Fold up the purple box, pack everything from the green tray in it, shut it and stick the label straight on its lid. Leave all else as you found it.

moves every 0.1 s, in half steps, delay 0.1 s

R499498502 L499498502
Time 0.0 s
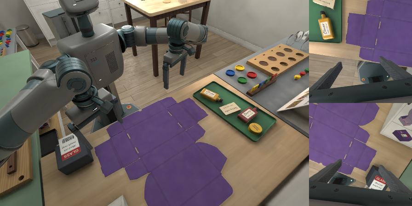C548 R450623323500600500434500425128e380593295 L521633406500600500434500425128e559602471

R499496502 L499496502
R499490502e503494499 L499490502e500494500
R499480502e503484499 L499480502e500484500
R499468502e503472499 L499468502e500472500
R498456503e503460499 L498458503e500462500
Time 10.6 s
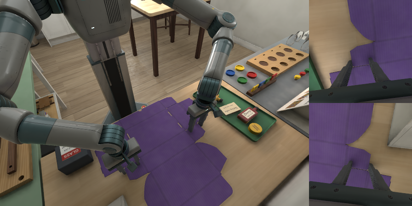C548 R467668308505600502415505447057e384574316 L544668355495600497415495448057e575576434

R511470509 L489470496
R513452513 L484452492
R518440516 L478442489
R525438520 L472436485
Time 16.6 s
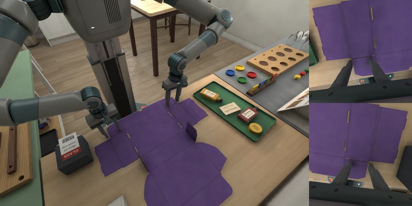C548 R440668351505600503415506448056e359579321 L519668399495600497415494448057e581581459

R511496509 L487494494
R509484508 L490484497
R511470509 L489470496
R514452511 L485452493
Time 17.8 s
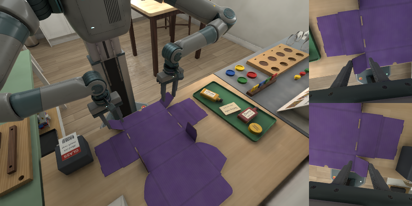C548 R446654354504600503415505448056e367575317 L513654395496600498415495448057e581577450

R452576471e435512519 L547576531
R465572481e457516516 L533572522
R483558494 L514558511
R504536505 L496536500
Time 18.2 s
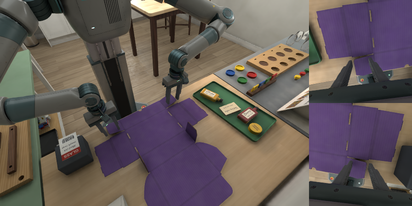C548 R440665350506600504415507448055e359577320 L519665399494600497415493448056e582579459

R514516511 L484514492
R516492512 L482490491
R513472510 L485472493
R514452511 L484452492
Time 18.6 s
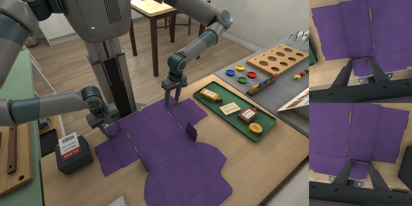C548 R441667351506600504415507448056e360579320 L518667398494600497415493448057e581582459

R521440515 L477440488
R532434521 L466434479e499478455
R544434529 L455436473e494482445
R556440536504500493500 L443440466496500507500e491486445
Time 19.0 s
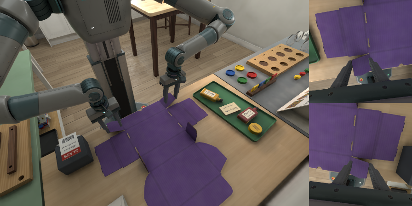C548 R444659353505600503415506448056e363577319 L515659397495600497415494448057e581579455

R564448541508500486500 L435450461493500512500
R571462545512500479500 L430462458489500519500
R572476548515500474500 L425476457483500525500
R572496548518498471500 L425494457480500530500
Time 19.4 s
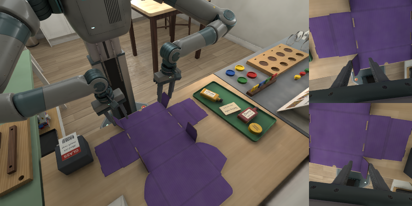C548 R453652359512599507415513449055e370576317 L506652391489599493415487448056e580578447

R568512546520500467500 L429512459479500532500
R562532540521500466500 L436532464479500534500
R554546535521500466500 L444546469479500534500
R540560526517500473500 L459562475485500526500
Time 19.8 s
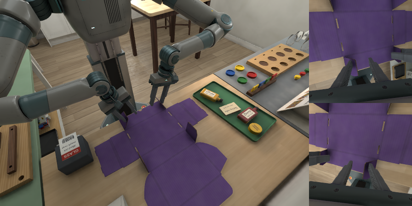C548 R464654365527595517419532451055e369581319 L495654384473595484419468451056e578583449

R526568518 L473568483488500516500
R515554514 L484554492
hold
R502514504 L496514500
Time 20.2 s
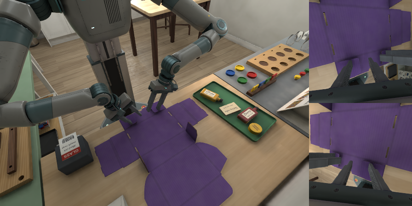C548 R468663368536591522423542453055e366588323 L490663382464591478422458453056e576590454

L497508501
hold
hold
R494462499497500505500e514476485 L504462505504500493500
R488422488493500512500e526450469 L513422506510500487500
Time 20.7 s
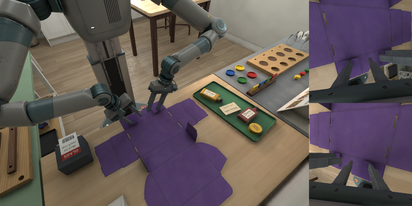C548 R468663368536591522423542452055e366588324 L490663382465591478422458453055e575590454

R487392464487500518500 L538392495511500481500
R488390434485500521500 L562390482513500478500
R493418403486500524500 L591418461513500478500
R497450377487500522500 L613450449515500479500
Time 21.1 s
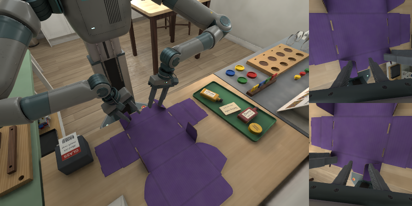C548 R467651364529594517420534451055e370580319 L495651381472594482419467451056e578583448

R490480361488500521500 L630478447513500482500
R477498356490500517500 L638496457512500484500
R460508357491500515500 L646508474509500485500
R445514362492500514500 L647514488508500484500
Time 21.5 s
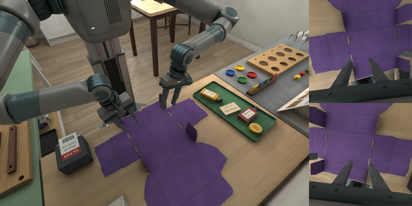C548 R466646344518598511417521449055e372570315 L513646373482598489417479449056e581573444

R436518366490500513500 L649520501507500485500
R428520368491500511500 L650522506507500485500e518472532
R427524370491500511500 L651524509507500488500
R424532375492500509500 L645530510506500490500
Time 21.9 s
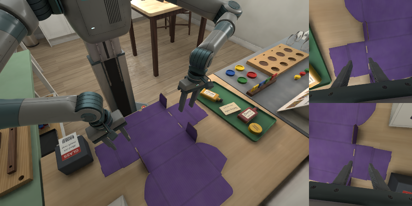C548 R457648323511599507416513448055e366566314 L535648371489599493415487449056e584569449

R432554392494500510500 L628552512505500491500
R443576412495500509500 L603574511503500490500
R461582444496500507500 L567582510
R480574472 L536574506
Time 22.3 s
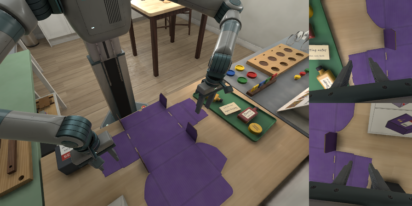C548 R447655306506600504415508448055e361566315 L556655372493600497415493448056e585567454

R493556489 L512556503
R498542499 L502542501
R500530500 L497530501
R501522503 L496522500
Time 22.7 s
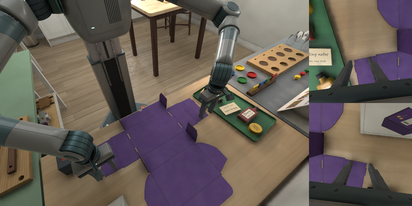C548 R444666302505600503415506448055e362570316 L560666373495600497415495448056e584572453

R506514506 L492514498
R511506509 L489508496
R516504512 L484502492
R521502515 L480502490
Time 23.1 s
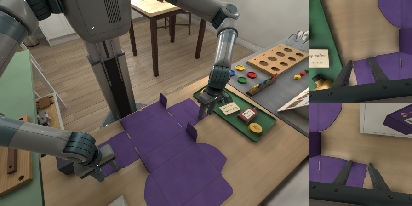C548 R444668302504600503415505448056e363571317 L560668372496600497414495448056e583573452

L482500491
R513500513 L485498493
R512490512 L485488493
R512478512 L485478493
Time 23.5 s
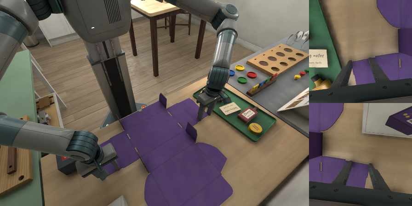C548 R446668302503600502415504448056e365572316 L559668372497600498414496448057e583574451

R513468510 L485468493
R514462511e504482493 L484462492498500503500
R516462512e507482492 L482462491
R518464516 L480464490
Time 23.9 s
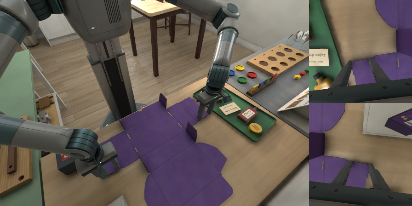C548 R446665303503600502415503448057e364570316 L559665372498600498415497448058e583572451

R518466516 L478466489
R520468517 L477468488
R523468516505500491500 L475468487495500509500
R525466517509500485500 L473466486491500515500
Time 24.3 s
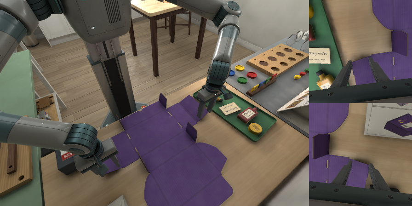C548 R447660304503600502415503448057e365567315 L557660371498600498415497448058e584570451

R525466520517500473500 L473466486483500527500
R525466520523500462500 L472466485477502538500
R525468520527500455500 L472468485471500544500
R514468508525500459500 L485468491474500540500
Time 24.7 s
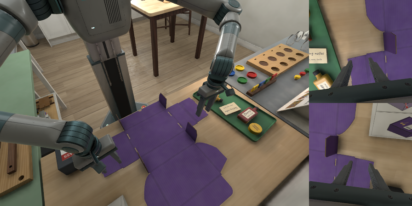C548 R451655306512599508416514448055e361566315 L554655369488599493415486449056e585569454

R494490499510500483500 L504490505488500516500
R474518485492500509500 L526518518506500490500
R457544474482500526500 L544546529517500473500
R450558470481500528500 L551558531518500471500
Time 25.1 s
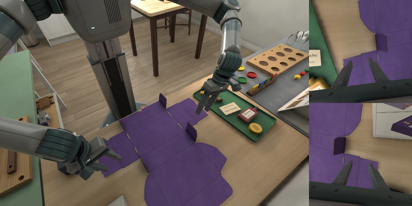C548 R451653306525596515419529450055e354567317 L553653369475596485418471451056e586570461

R455556473488500521500 L545556527512500479500
R466546482 L530546523
R480530490 L515530514
L507516509
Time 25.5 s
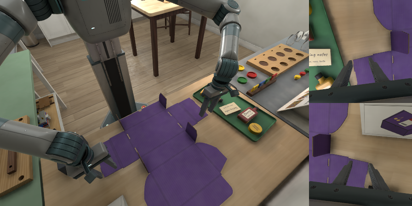C548 R444662302513599508416515448055e357569317 L560662373487599492415485449056e585571458

hold
hold
R499500502
hold
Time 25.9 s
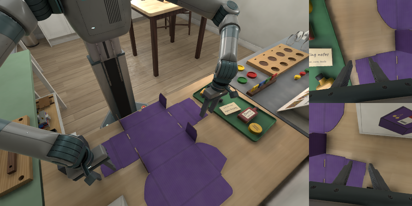C548 R443664301512599508416514448055e357569317 L561664373488599493415486449056e585572458

R501500503 L497500501
R503510502 L494510499
R508520502 L487522494500498500500
R511522504 L484522492e492510479
R514516508 L480516490
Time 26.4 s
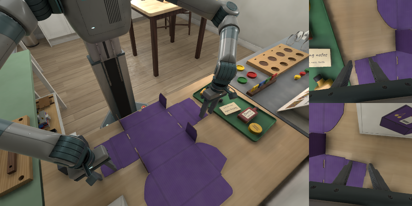C548 R444666301512599508416514448055e358570317 L560666373488599493415486448056e585573458

R513506510 L485504491
R510496511499500497500 L488494493497500501500
R508476510507500488500 L490474497491500511500
R510456511514500476500 L487456494484500523500
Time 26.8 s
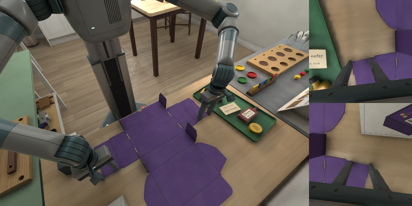C548 R445667302512599507416514448056e360571317 L559667372488599493416486448057e584573456

R516436512522500464500 L484436492478500536500
R520424514526500457500 L478426489474500543500
R528420519528500454500 L472422485470500545500
R533420522528500454500e457496514 L465422481470500545500
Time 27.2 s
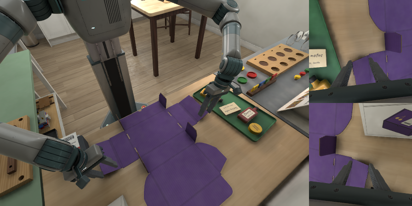C548 R447659303527595517419532450057e353570319 L557659371473595484419468450057e586571462

R538422525522500464500e473492507 L461422476477500535500
R542424527514500476500 L458422473484500523500
R550420533506500490500 L449420469492500509500
R561420539500500500500 L438418463500500500500
